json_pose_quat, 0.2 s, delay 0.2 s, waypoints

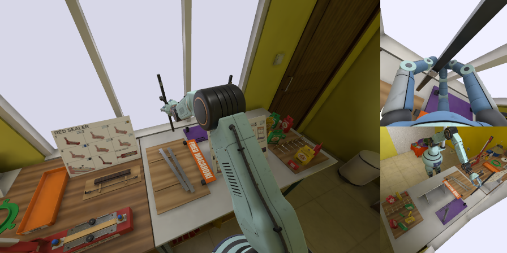R 809 45 1090, 93 7 -37, 11 -99 11, 10, tips 0 -23 147, 4 4 146, -9 4 144. Base. Camera 48 181 1578, 70 -26 -66, -35 -94 0
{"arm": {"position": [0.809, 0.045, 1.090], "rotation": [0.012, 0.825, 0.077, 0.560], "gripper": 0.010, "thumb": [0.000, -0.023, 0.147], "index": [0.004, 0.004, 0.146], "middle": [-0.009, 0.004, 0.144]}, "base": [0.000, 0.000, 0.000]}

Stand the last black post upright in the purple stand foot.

{"arm": {"position": [0.801, -0.035, 1.082], "rotation": [0.091, 0.741, 0.112, 0.655], "gripper": 0.000, "thumb": [0.000, -0.008, 0.140], "index": [0.001, -0.007, 0.141], "middle": [-0.007, -0.002, 0.142]}}
